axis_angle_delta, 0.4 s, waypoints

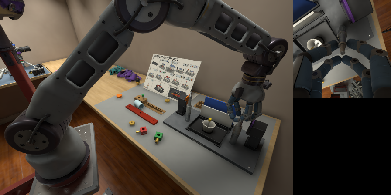R 960 -152 935, 1 0 -100, -9 -100 0, 14, tips 17 -14 145, 18 16 146, -18 6 146, -18 -9 146. Base. Camera 490 -401 1291, 30 80 -52, 92 -38 -6

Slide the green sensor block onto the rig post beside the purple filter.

position: 0.0 0.0 0.0; gripper: 3.0; thumb: 0.2 -0.9 0.1; index: 0.0 0.6 0.1; middle: 0.0 1.5 0.1; ring: 0.0 -1.1 0.0
base: 0.0 0.0 0.0
